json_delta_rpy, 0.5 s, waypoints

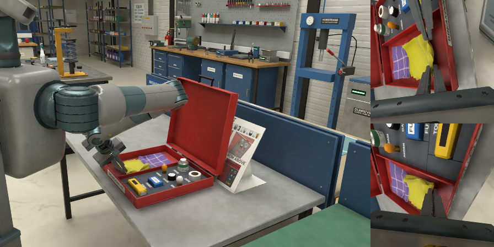R 512 -16 857, 57 -2 -82, -74 41 -52, 3. L 562 76 859, 29 -50 -81, -75 41 -52, 8. Base. Camera -523 -889 1513, 84 46 -31, 48 -87 2

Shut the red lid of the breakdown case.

{"right": {"position": {"x": -5.9, "y": 3.6, "z": 12.1}, "rotation": {"roll": -0.1, "pitch": -0.1, "yaw": 0.0}, "grip": 0.22}, "left": {"position": {"x": -5.9, "y": 3.7, "z": 11.9}, "rotation": {"roll": -0.1, "pitch": 0.1, "yaw": 0.0}, "grip": 0.22}, "base": {"forward": 0.1, "left": -0.1, "turn_left": 0.0}}
